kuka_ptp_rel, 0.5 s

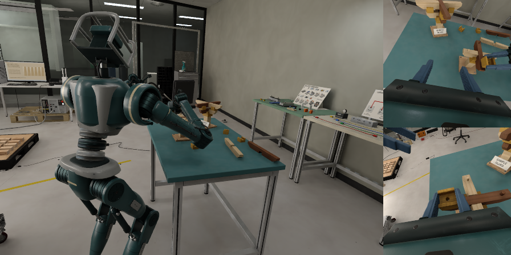R joints 45 38 -40 120 -126 65 13, 508 -69 990, 58 60 -54, 72 -69 0, 38. L joints 52 24 -22 103 -122 87 -5, 569 110 1052, 54 -57 -62, -73 -69 0, 66. Torso joints 349. Base. Camera -681 -836 1325, 84 45 -30, 48 -88 5

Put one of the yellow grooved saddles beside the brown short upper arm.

R: PTP_REL {A1 -1.83, A2 0.21, A3 -0.24, A4 -0.12, A5 -1.05, A6 -1.98, A7 -0.51}
R: GRIP(0.0)
